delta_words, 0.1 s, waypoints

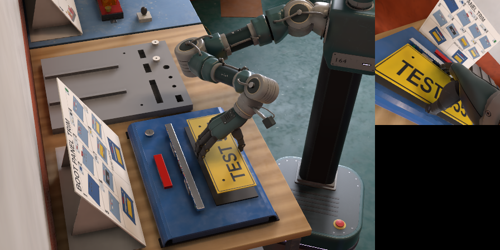R 112 1193 1170, 0 100 1, -95 0 -30, 96, tips 15 -5 123, 23 116 118, 3 114 126, -15 115 120, -27 93 108. Base. Camera 1271, 1 68 73, 100 -1 0

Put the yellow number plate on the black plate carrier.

R right 1 down 2 near 1 tipaway 0 close 4t499508501i500498501m500496501r500498500l500500500 B500500500
